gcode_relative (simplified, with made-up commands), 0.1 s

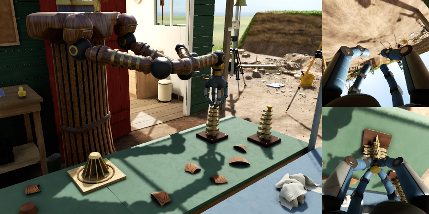R 729 185 230, 1 0 -100, 88 47 0, 23, tips 0 -21 179, 21 0 179, 0 21 178, -21 0 179. L 430 851 305, 38 66 -64, -92 34 -20, 48, tips 0 34 179, 34 0 179, 0 -34 179, -34 0 179. Base. Camera 1078 -1436 769, -38 87 -33, 92 40 0

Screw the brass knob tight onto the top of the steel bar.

T1 G91 G1 X0.0 Y0.0 Z0.0 A0.1 B0.2 C-10.3 S8.2
T1 M100 (index) -0.2 1.1 -0.8
T1 M100 (ring) -0.6 -1.2 -0.8
T2 G91 G1 X0.0 Y0.0 Z0.0 A0.0 B0.0 C0.0 S48.8
